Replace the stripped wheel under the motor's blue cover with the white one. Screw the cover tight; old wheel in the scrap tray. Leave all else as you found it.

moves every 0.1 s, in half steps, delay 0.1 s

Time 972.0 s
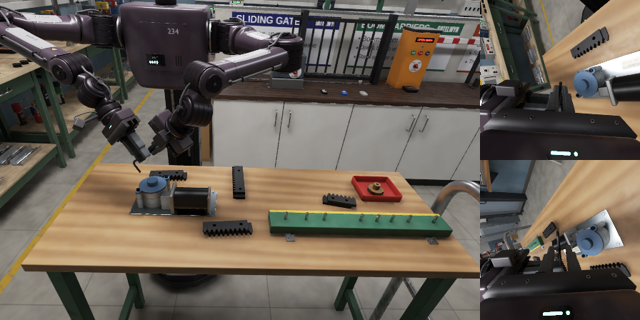C533 R442606411561571465438571535022e333534464 L444605420438571534562570465004e536542455

hold
R500498503500500500478
hold
hold
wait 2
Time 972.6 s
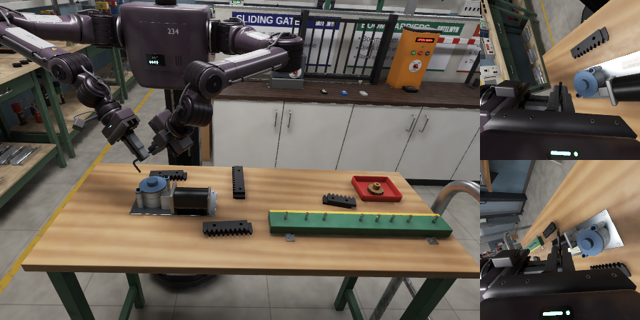C533 R442606411561571465438571535004e333534464 L444605420439571534562570465004e536542455

hold
hold
hold
L502498504500500500517
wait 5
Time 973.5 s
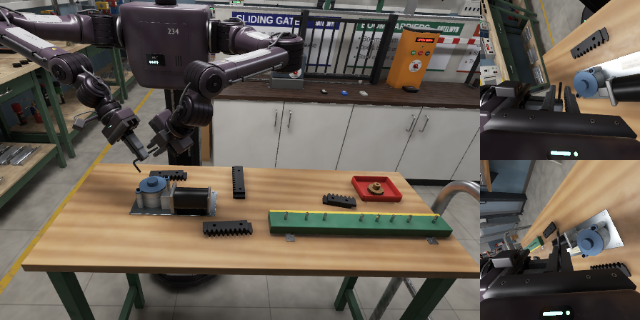C533 R442606411561571465438571535004e333534464 L444605420439571535562570465021e536542455

L501496501
L504494498
L511488497
L518484495
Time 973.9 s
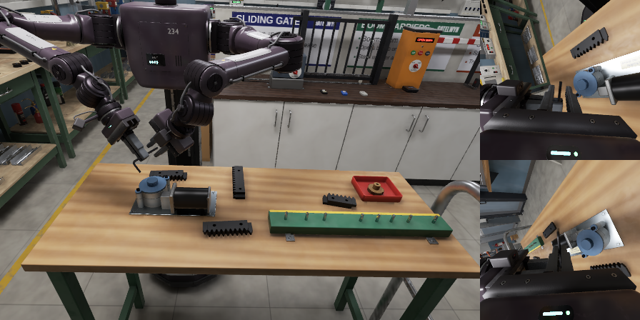C533 R442606411561571465438571535004e333534464 L445604420439571535562570465021e536541455

L532480494
L548480495
R503500506501500501500 L566484496
R505502510503498506500e517486488 L581492498
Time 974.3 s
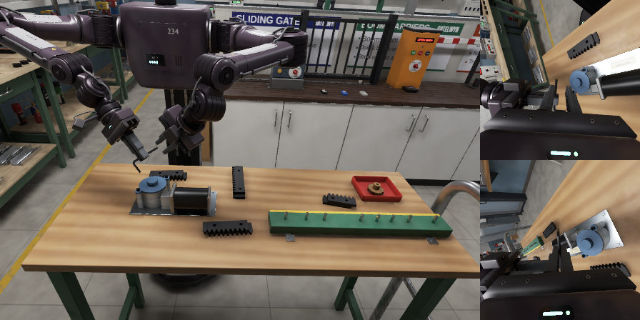C533 R442606411561571465438571535004e333534464 L454600418438571534562570465021e539539457

R512504517506498514500 L591496502e526472524
R517508526511496521500 L594498505e524468525
R520512535512494528500 L596498505e519464523
R520512540515494533500 L596500505e512464519
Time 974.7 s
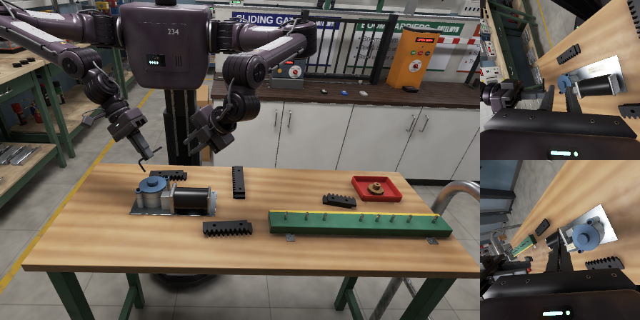C533 R444608415553580472429560537004e338530460 L474599418438571534562571465021e546534463

R522514544517494538500 L589500504e506466514
R522514544517494538500 L577498503e497470506
R522512544517494538500 L558498502e493478499
R519510545518494536500 L538500503
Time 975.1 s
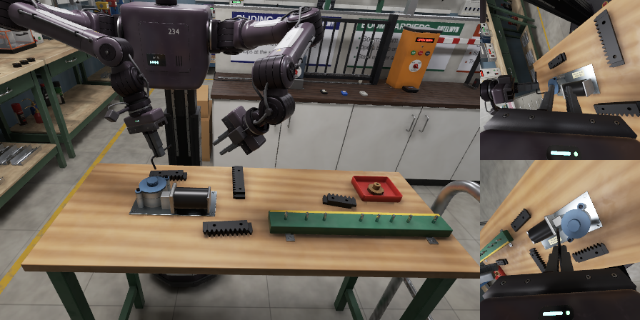C533 R450611425526595486413530540004e363520450 L494599418438571534561571465021e549526469

R516510542517496535500 L519498504
R514510538515496531500 L504498504
R511506529511496524500
R506502520508496515500
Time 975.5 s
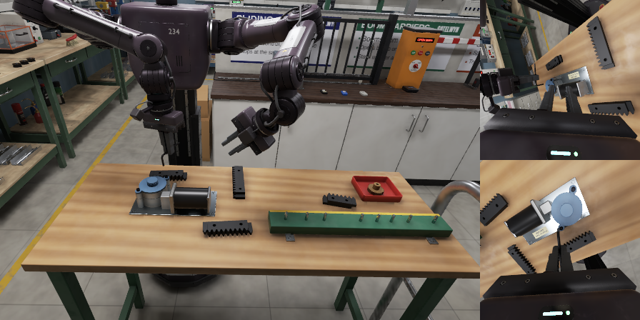C533 R454614433504600498408504539004e383517448 L497599418438571534562571465021e549525469

R502500513503498508500
R499500507
R497500503500500500500
hold
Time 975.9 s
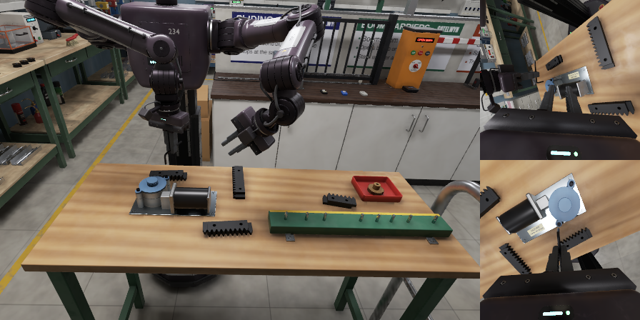C533 R454614434500600500407500538004e386517448 L497599418438571534562571465021e549525469

hold
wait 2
L496498504
hold
hold
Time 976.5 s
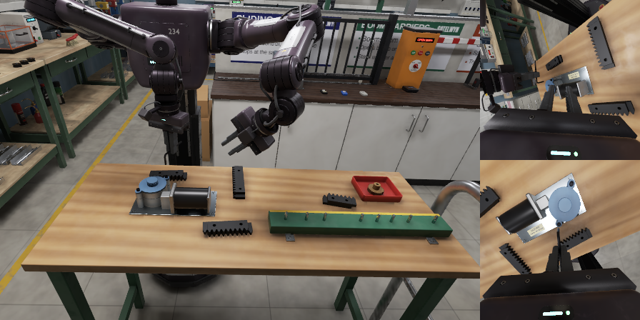C533 R454614434500600500407500538004e386517448 L497599418438571534562571465021e549525469

hold
R497504500
R496510502500498500500
R496518502
R496526502500498500500
